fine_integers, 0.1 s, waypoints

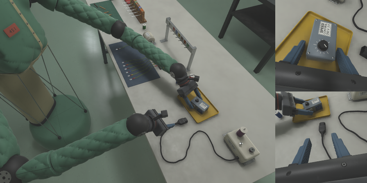R 949 -190 128, 57 56 -61, 70 -71 -1, 48. L 1086 18 26, 66 -43 -62, -55 -84 0, 72. Camera 911 -618 907, -15 57 -81, 97 25 0
94936,-19023,12786,-23589,-9577,-11630,4806,108576,1807,2574,25099,-7481,12168,7189

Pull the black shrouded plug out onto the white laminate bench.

94919,-19011,12786,-23658,-9600,-11597,4806,108566,1866,2549,25074,-7468,12206,7188
